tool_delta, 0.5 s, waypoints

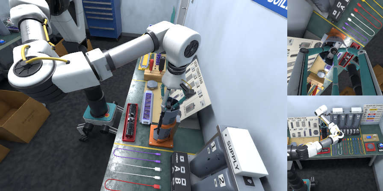R 126 450 348, 5 100 2, -100 5 7, 26, tips 0 -25 199, 13 10 198, -14 10 199. Base. Camera 754, 3 74 68, 100 -4 0

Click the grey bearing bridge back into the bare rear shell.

R500500504499500501485t500504499i499497500m501497500
